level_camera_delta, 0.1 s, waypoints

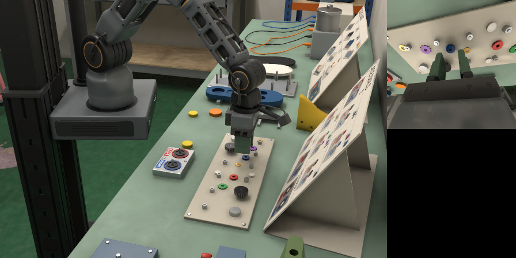R 126 571 1008, 0 100 0, -29 0 -96, 29. Base. Camera 1469, 0 46 89, 100 1 0

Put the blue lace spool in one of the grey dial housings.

R500515501500502500500 B500500500
